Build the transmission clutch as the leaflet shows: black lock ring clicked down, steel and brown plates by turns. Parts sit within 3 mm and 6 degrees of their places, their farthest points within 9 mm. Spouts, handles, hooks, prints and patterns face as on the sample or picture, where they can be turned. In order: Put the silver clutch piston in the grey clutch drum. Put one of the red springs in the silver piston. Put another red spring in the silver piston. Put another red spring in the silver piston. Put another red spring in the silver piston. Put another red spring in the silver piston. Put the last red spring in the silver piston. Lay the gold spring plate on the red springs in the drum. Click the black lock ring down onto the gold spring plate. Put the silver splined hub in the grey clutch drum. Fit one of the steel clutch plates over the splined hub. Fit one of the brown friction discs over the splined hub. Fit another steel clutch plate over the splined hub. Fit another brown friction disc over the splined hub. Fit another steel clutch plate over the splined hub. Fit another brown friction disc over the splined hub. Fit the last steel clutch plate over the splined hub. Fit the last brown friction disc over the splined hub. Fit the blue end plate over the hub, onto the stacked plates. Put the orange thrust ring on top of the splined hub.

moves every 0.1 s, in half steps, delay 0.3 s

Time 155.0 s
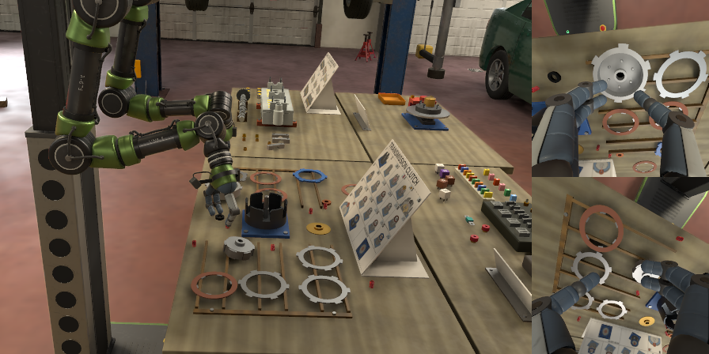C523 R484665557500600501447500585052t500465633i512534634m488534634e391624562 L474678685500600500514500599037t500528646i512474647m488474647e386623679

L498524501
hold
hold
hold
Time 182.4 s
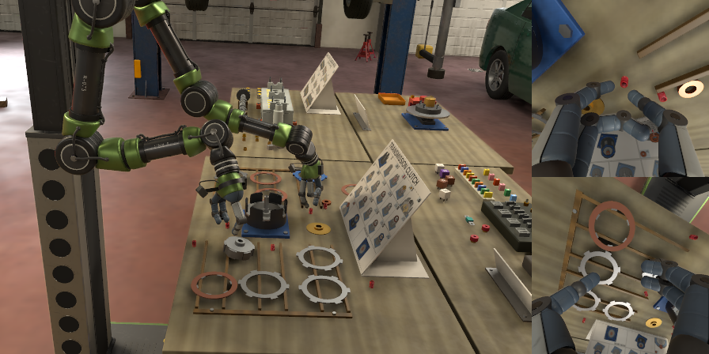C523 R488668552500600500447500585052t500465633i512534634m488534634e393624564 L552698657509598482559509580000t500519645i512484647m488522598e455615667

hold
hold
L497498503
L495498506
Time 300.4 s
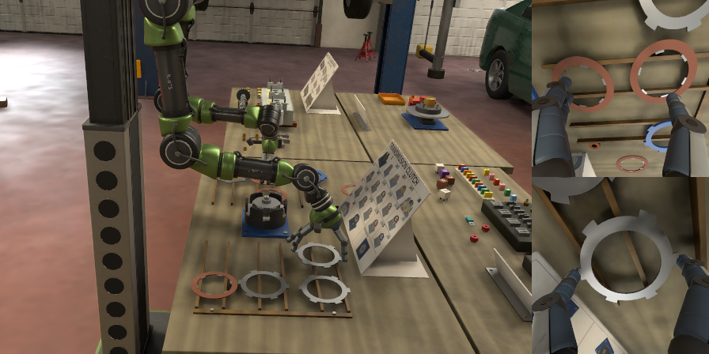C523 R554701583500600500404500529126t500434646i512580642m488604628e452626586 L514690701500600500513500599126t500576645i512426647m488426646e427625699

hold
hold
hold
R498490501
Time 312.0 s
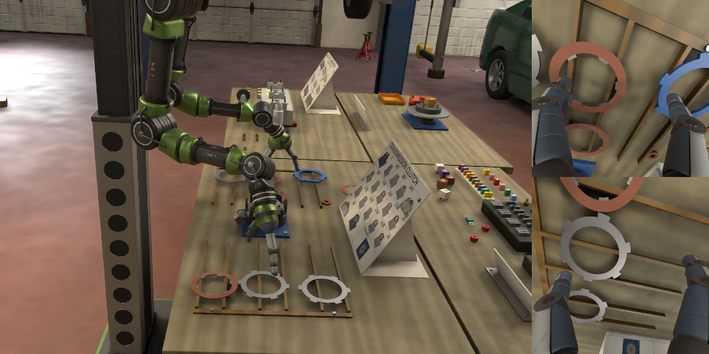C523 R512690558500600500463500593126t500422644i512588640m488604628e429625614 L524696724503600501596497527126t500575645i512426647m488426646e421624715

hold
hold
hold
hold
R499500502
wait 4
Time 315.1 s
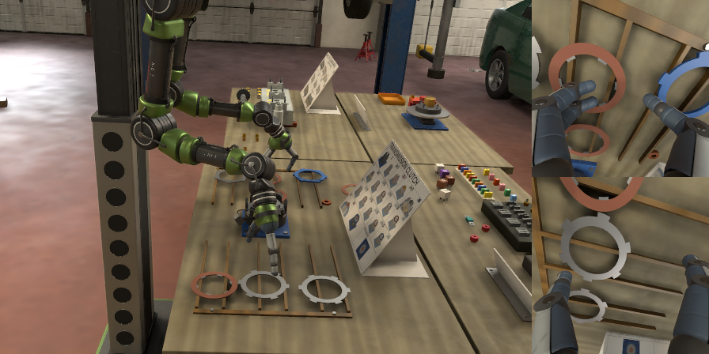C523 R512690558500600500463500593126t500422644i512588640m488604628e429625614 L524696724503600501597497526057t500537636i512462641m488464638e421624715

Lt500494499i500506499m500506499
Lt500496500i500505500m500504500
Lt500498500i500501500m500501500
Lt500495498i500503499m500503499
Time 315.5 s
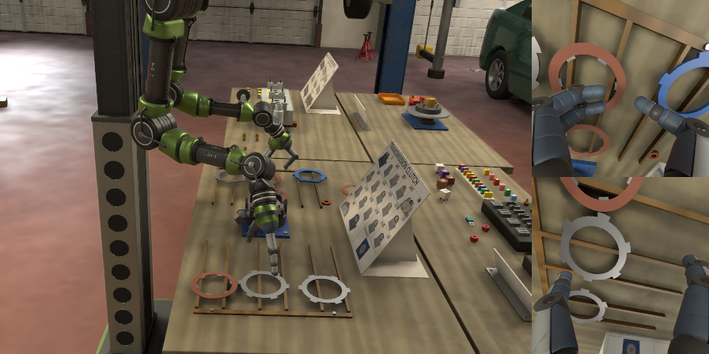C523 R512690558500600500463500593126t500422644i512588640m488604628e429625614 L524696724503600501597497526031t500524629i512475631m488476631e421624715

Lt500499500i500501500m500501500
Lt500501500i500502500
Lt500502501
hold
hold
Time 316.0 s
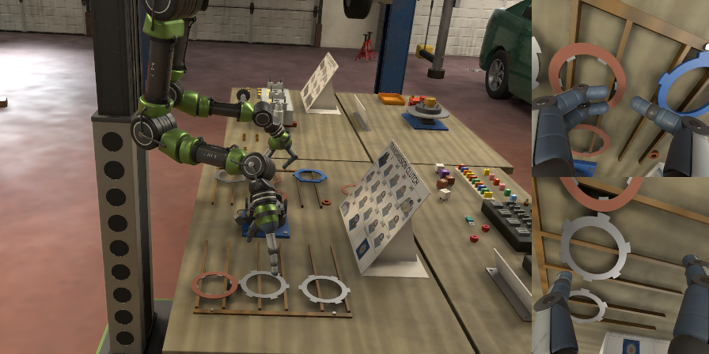C523 R512690558500600500463500593126t500422644i512588640m488604628e429625614 L524696724503600501597497526026t500522629i512478630m488479630e421624715

L498516501
L498532501
L498540501
L498538501
L498530501
L498522501
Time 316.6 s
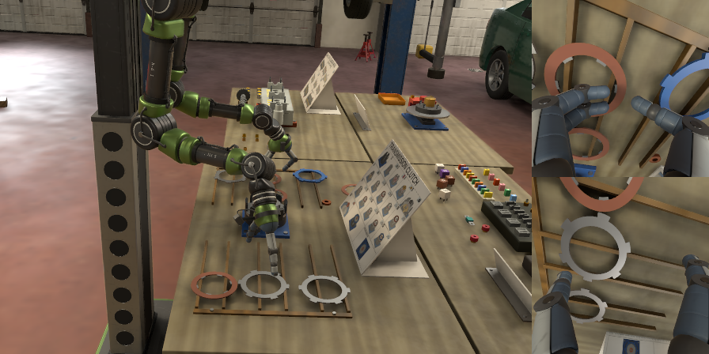C523 R512690558500600500463500593126t500422644i512588640m488604628e429625614 L524700724502600501597497526026t500522629i512479630m488479631e422624715

L498514501
hold
hold
hold
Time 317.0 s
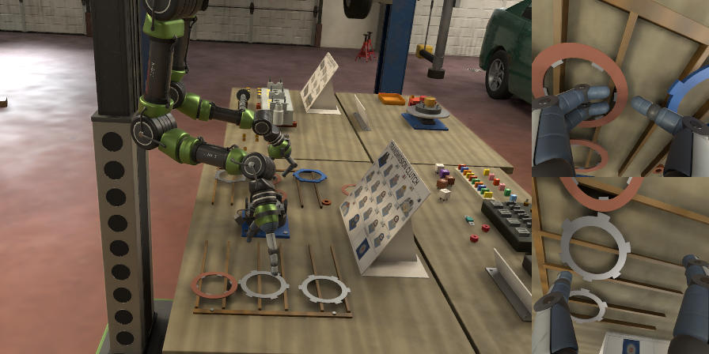C523 R512690558500600500463500593126t500422644i512588640m488604628e429625614 L524705724502600501597497526026t500522629i512479630m488479631e423625715

Lt500495500i500505500m500505500
hold
Lt500495500
Lt500495500i500505500m500505500
Lt500495500i500505500m500505500
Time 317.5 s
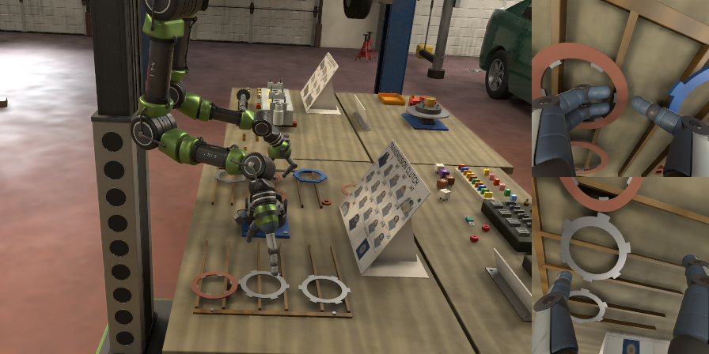C523 R512690558500600500463500593126t500422644i512588640m488604628e429625614 L524705724503600501597497526020t500519629i512482630m488482630e423625715

Lt500495500
Lt500495500i500502500m500505500
Lt500501500i500499500m500505500
Lt500497498i500503499m500502499
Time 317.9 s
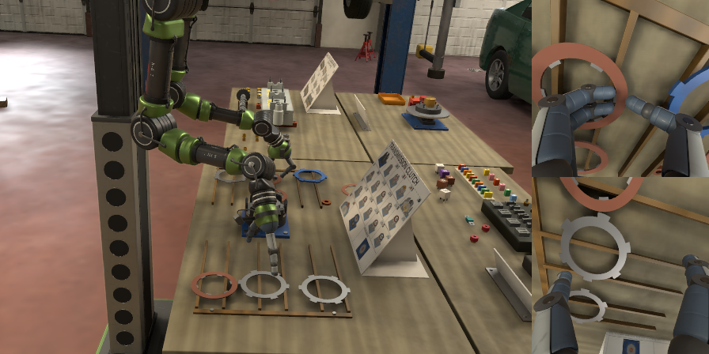C523 R512690558500600500463500593126t500422644i512588640m488604628e429625614 L524705724503600501597497526011t500515630i512486630m488486630e423625715

Lt500497497m500502498
Lt500495497i500504498m500502498
Lt500495498m500503498
Li500504498m500504498
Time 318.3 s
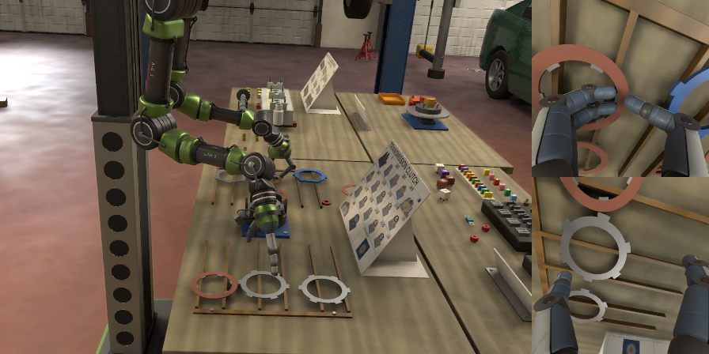C523 R512690558500600500463500593126t500422644i512588640m488604628e429625614 L524705724503600501597497526008t500513629i512486630m488489631e423625715

L498498501t500494498i500505498
Lt500494497m500505498
L498496501t500493496i500506497m500505497
L500496500
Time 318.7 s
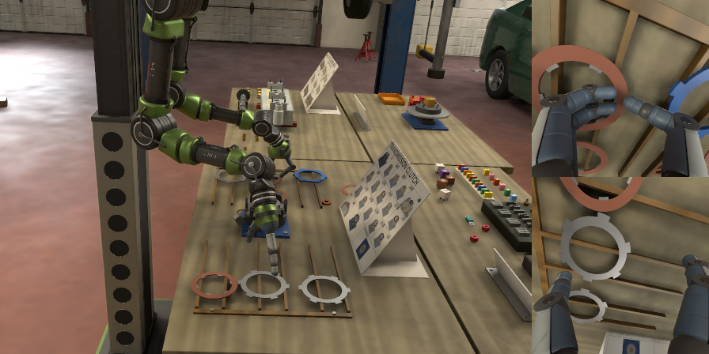C523 R512690558500600500463500593126t500422644i512588640m488604628e429625614 L524705724503600501597497526007t500512629i512487630m488488630e423625715

L500494500i500507496m500507496
L500490500t500492495i500508496
L498486499
L498482499
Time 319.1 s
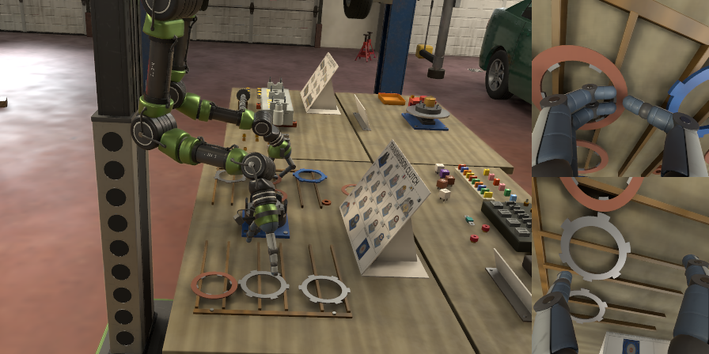C523 R512690558500600500463500593126t500422644i512588640m488604628e429625614 L524705724503600501597497526007t500512629i512486631m488488631e423625715

L498480501t500491494i500509495m500508495
L498482501
L498486501
L498490501t500489494i500510494m500510495
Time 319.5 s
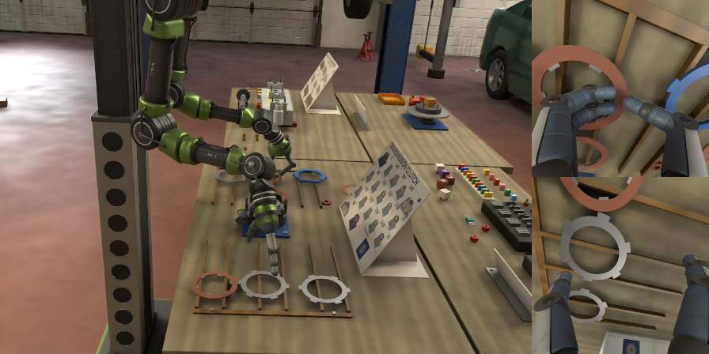C523 R512690558500600500463500593126t500422644i512588640m488604628e429625614 L524703724503600501597497526007t500512629i512486631m488488631e423625715

hold
Lt500488493i500511493m500510494
hold
Lt500487492i500512493m500511493
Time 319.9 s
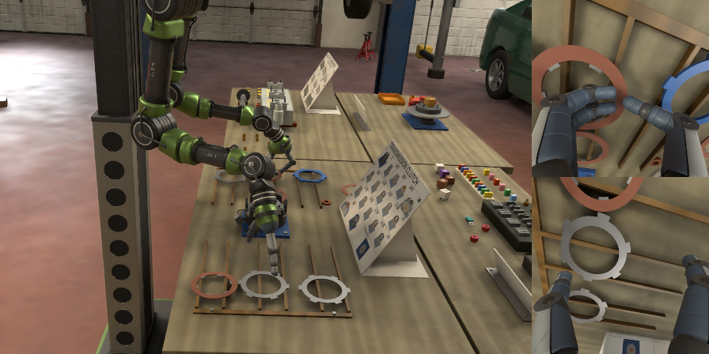C523 R512690558500600500463500593126t500422644i512588640m488604628e429625614 L524701724503600501597497526007t500512629i512486631m488488631e422625715

hold
Lt500486491i500513492m500512493
hold
L500496500500498500500
L500490500500496500500t500485490i500514491m500513492
L498480501498490501500
L492478500499480502500
L486482502499468502500
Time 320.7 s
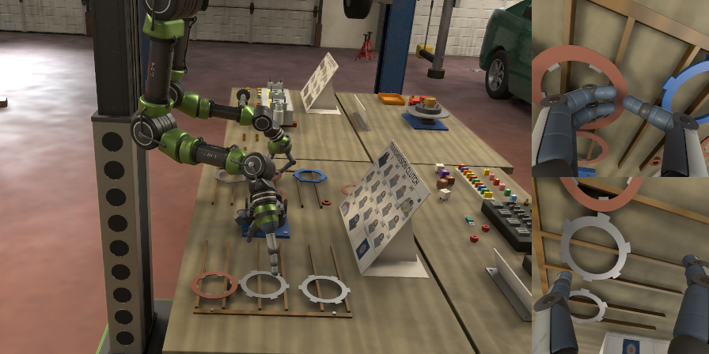C523 R512690558500600500463500593126t500422644i512588640m488604628e429625614 L524700724503600501596497526007t500512629i512486631m488488631e422624715

L485498500499460502500
L488514501499460502500
L494526502501468502500
L496530501501478502500
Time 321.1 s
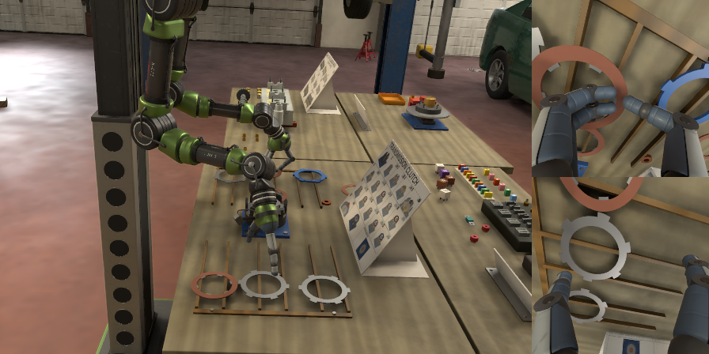C523 R512690558500600500463500593126t500422644i512588640m488604628e429625614 L523697724501600500592499539007t500512629i512486631m488488631e421624716

L498530501501488502500
L498528501
L500518500
hold
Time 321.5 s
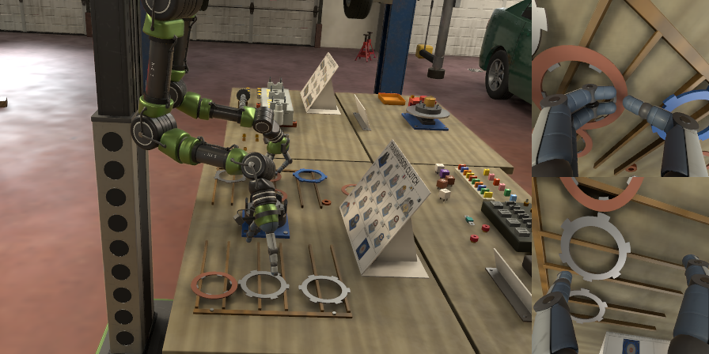C523 R512690558500600500463500593126t500422644i512588640m488604628e429625614 L522702724500600500584500555007t500512629i512486631m488488631e423625717

hold
hold
Lt500488493i500512493m500511494
Lt500496498i500504498m500504498
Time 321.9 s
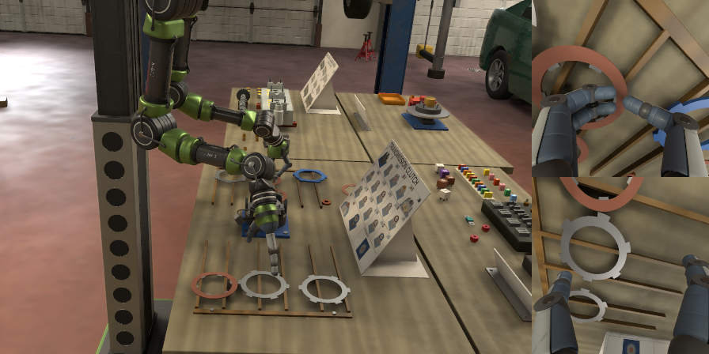C523 R512690558500600500463500593126t500422644i512588640m488604628e429625614 L522705724500600500583500556007t500512629i512486631m488488631e425625717

Lt500501500i500499500m500499500
Lt500502500i500498500m500498500
Lt500504500i500496500m500496500
Lt500505500i500495500m500495500
Lt500508500i500493500m500492500
L498500501i500495500
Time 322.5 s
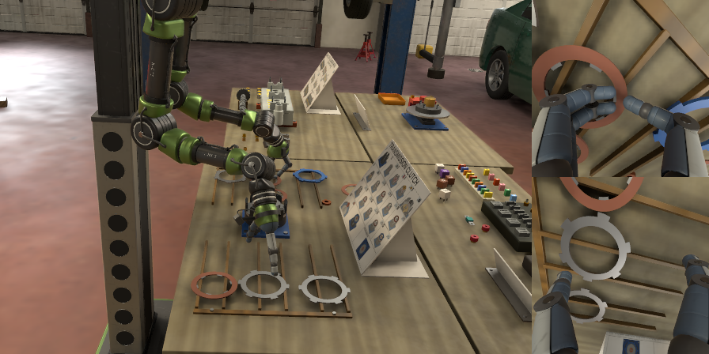C523 R512690558500600500463500593126t500422644i512588640m488604628e429625614 L522705724500600500583500556009t500513629i512486631m488487631e425625717

Lt500505501
hold
hold
Lt500501500
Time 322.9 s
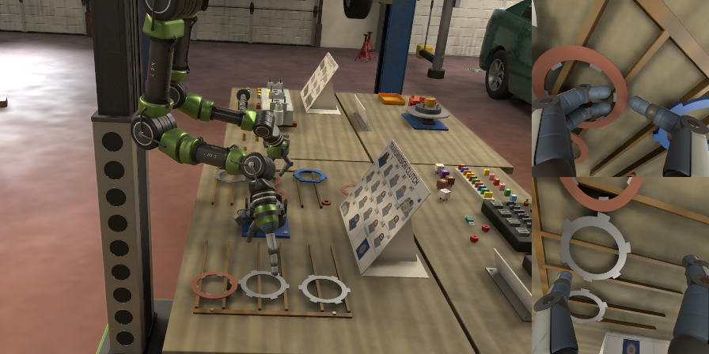C523 R512690558500600500463500593126t500422644i512588640m488604628e429625614 L522705724500600500583500556024t500520629i512479631m488480631e425625717

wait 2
L498472499t500508500i500493500m500492500
L498444499500502500500t500516507i500484507m500484507
L497424490499514498500t500520515i500477515m500477515
L496420478500528500500t500523514i500474514m500474514
L493434454500538500500t500526509i500477508m500477508
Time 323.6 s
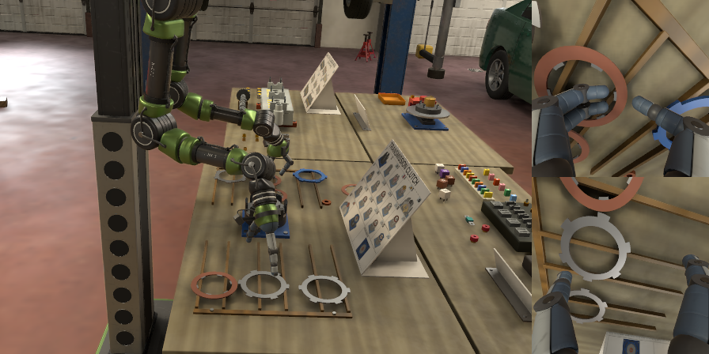C523 R512690558500600500463500593126t500422644i512588640m488604628e429625614 L522703724500600500583500556033t500526630i512476631m488476631e424625717

L491452434500542500500t500529503i500475503m500475503
L489476420500542500500t500522502i500481502
L487494412498542501500i500488501m500488501
L489506410498542501500t500507499i500492499m500492499
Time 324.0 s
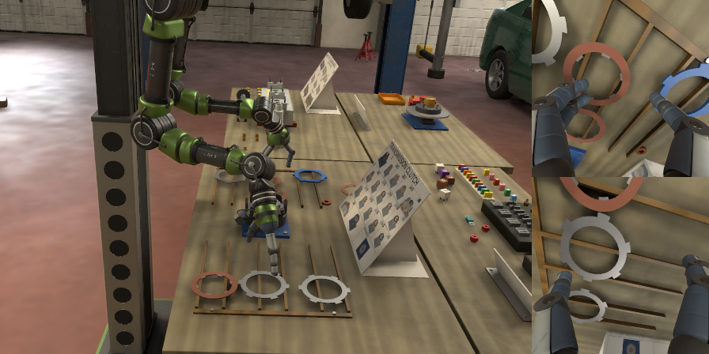C523 R512690558500600500463500593126t500422644i512588640m488604628e429625614 L522690719500600500591500542091t500554645i512446646m488446646e420624717

L489512410498542501500t500504499
L489516410498544501500i500496499
L489518410498542499500m500498500
L490518413498542501500
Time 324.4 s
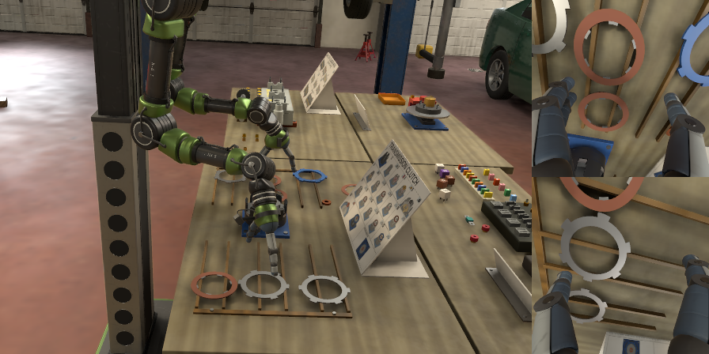C523 R512690558500600500463500593126t500422644i512588640m488604628e429625614 L520689702500600501599500515126t500574646i512428647m488428647e419624723

L489516420498538501500
L492512436500530500500
L492510452498522499500
L497506474498514499500
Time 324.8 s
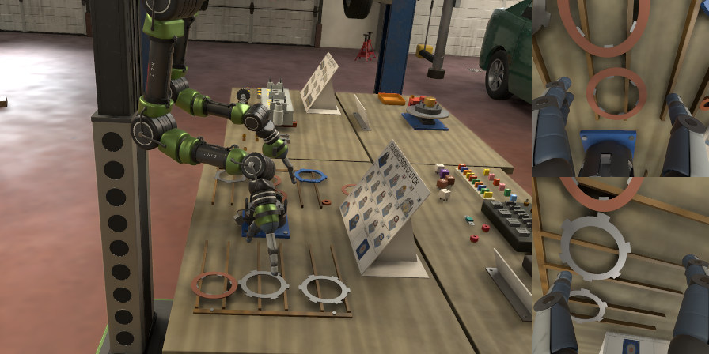C523 R512690558500600500463500593126t500422644i512588640m488604628e429625614 L518692689500600500600500492126t500575645i512426646m488426646e422624725

L497502488
L497500497500502500500
hold
hold
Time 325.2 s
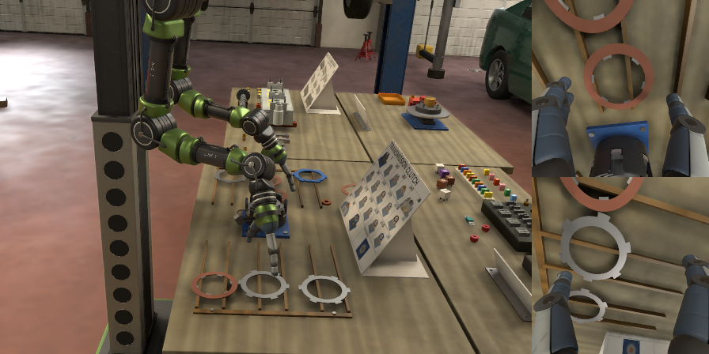C523 R512690558500600500463500593126t500422644i512588640m488604628e429625614 L517694681500600500598500480126t500575645i512426646m488426647e425625726

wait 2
Lt500496500i500494497m500487493
Lm500481490
Lm500481489
Li500497499m500482488
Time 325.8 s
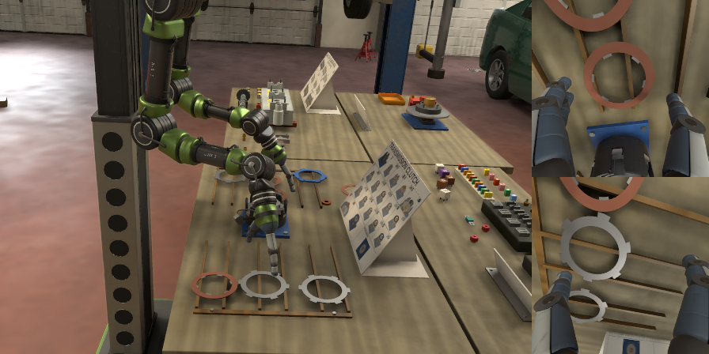C523 R512690558500600500463500593126t500422644i512588640m488604628e429625614 L517694681500600500598500479126t500575645i512426646m488426647e425625726

Lm500486489
hold
Lm500495496
hold
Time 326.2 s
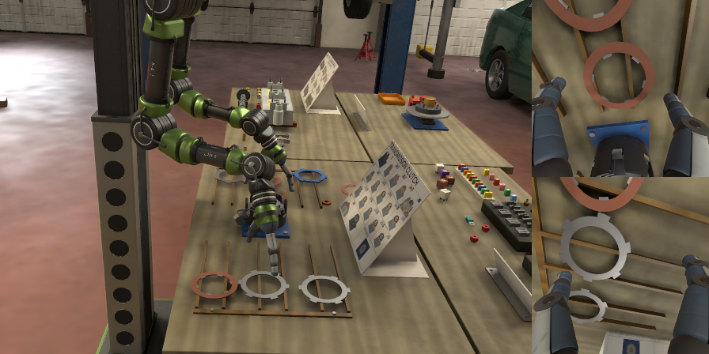C523 R512690558500600500463500593126t500422644i512588640m488604628e429625614 L517694681500600500598500479126t500571645i512420643m488403634e425625726

hold
L499516498
L499532498
L501542498
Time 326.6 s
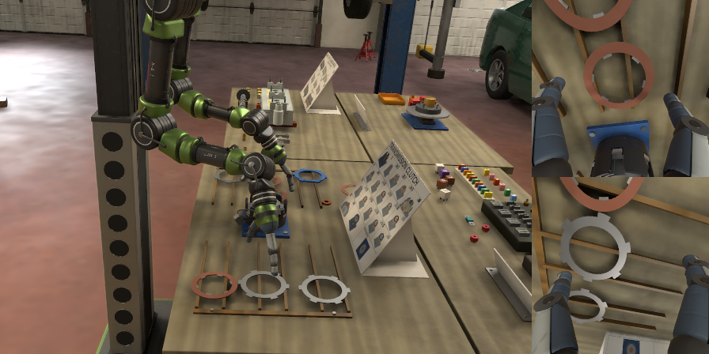C523 R512690558500600500463500593126t500422644i512588640m488604628e429625614 L517694681500600500598500479126t500571645i512419644m488396628e425625726

L500540500
L500532500
L498524501
L500514500
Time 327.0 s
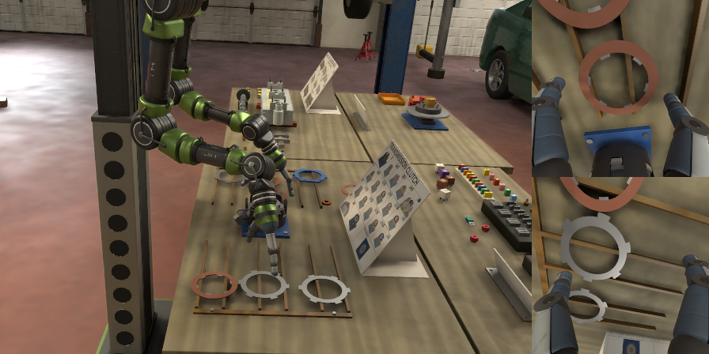C523 R512690558500600500463500593126t500422644i512588640m488604628e429625614 L518700681500600500598500479126t500571645i512419644m488396628e427625725

hold
hold
hold
Lt500493500i500506502
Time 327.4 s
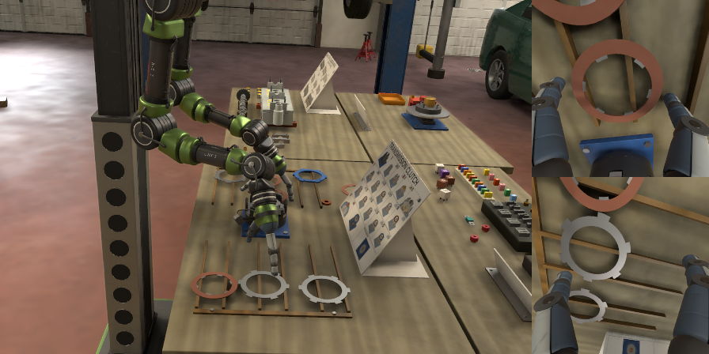C523 R512690558500600500463500593126t500422644i512588640m488604628e429625614 L518703681500600500598500479126t500571645i512419644m488396628e427625725

Lt500491500i500507502
Lt500492500i500507502
Li500507501
Li500507501
Li500507501
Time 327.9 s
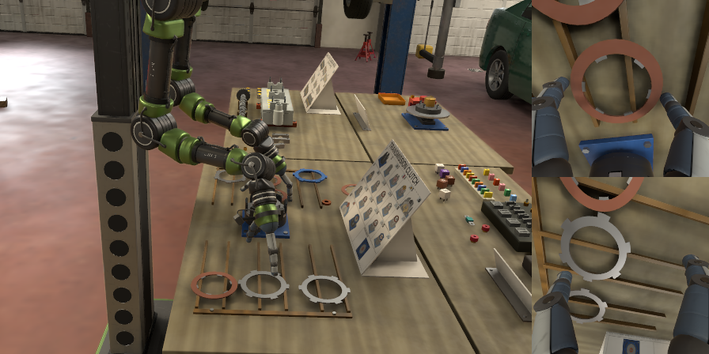C523 R512690558500600500463500593126t500422644i512588640m488604628e429625614 L518703681500600500598500479126t500564645i512425645m488396628e427625724

Lt500499500i500509501
Lt500497501i500511502
Lt500496501i500513502
Lt500493502i500515503
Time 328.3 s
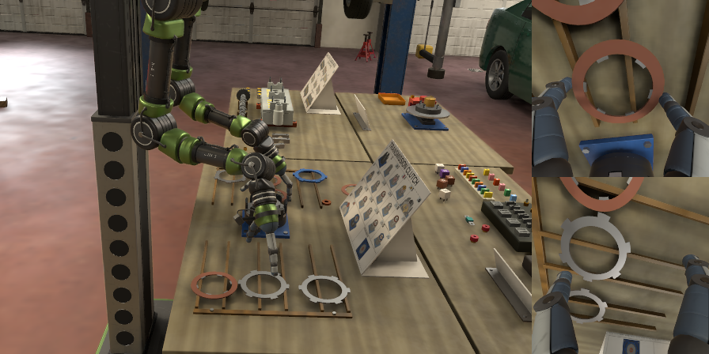C523 R512690558500600500463500593126t500422644i512588640m488604628e429625614 L518703681500600500598500479126t500564645i512431646m488396628e427625724

Lt500491502i500517503
Lt500488502i500519503
hold
hold
L498496501
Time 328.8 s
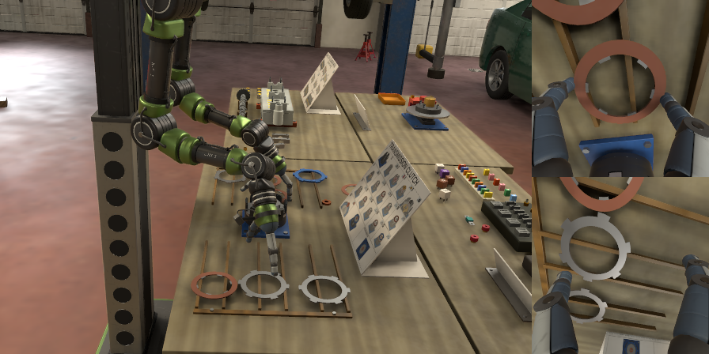C523 R512690558500600500463500593126t500422644i512588640m488604628e429625614 L518703681500600500598500479126t500564645i512434646m488396628e427625724

L498494501
L498492501
L498490501
L498484501
L498482501
L498478501
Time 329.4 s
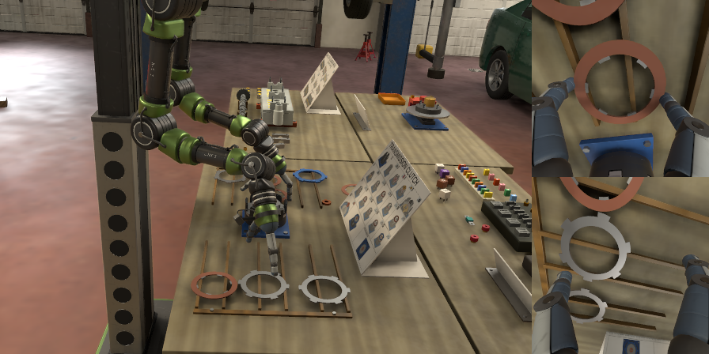C523 R512690558500600500463500593126t500422644i512588640m488604628e429625614 L518703681500600500598500479126t500564645i512434646m488396628e427625725

L498478501
L498482501
L498490501
L500494500
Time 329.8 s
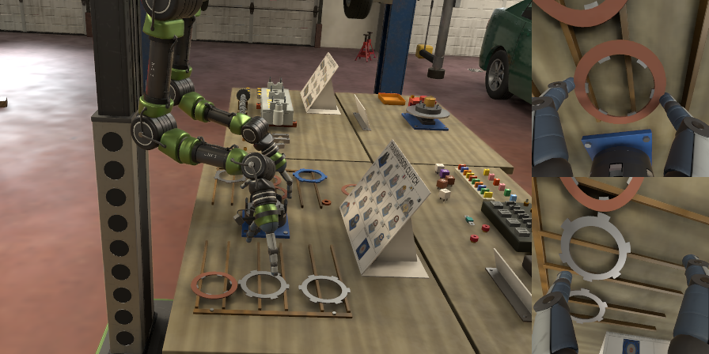C523 R512690558500600500463500593126t500422644i512588640m488604628e429625614 L518700681500600500598500479126t500564645i512434646m488396628e426625725

hold
hold
L498498501
hold
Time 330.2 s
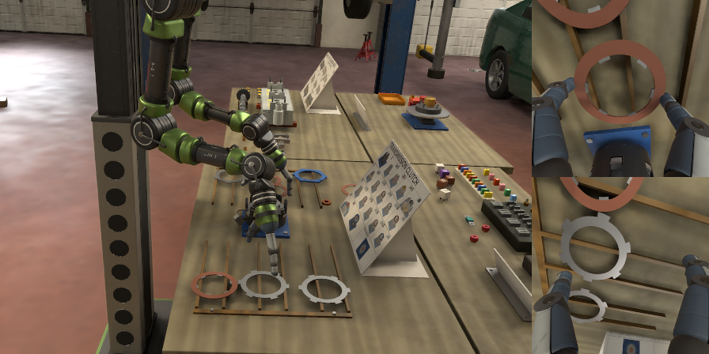C523 R512690558500600500463500593126t500422644i512588640m488604628e429625614 L518698681500600500598500479126t500564645i512434646m488396628e426625725

hold
L498482501
L497464497500504500500
L497440488500506500500
L495424474500510500500
L491418448500510500500
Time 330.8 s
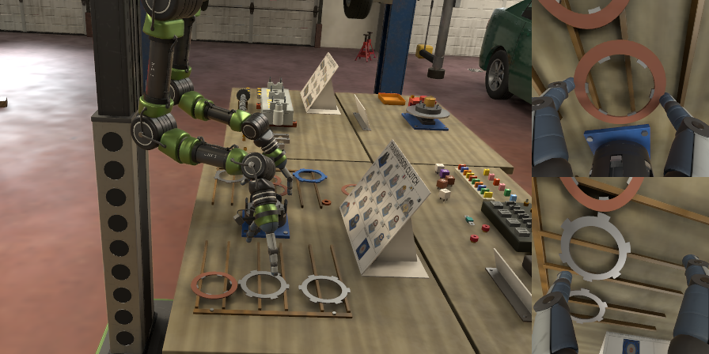C523 R512690558500600500463500593126t500422644i512588640m488604628e429625614 L518696681500600500598500479126t500564645i512434646m488396628e426625725

L489422424500512500500
L488436399500514500500
L486454385500514500500t500497501
L484470380498514501500t500495501
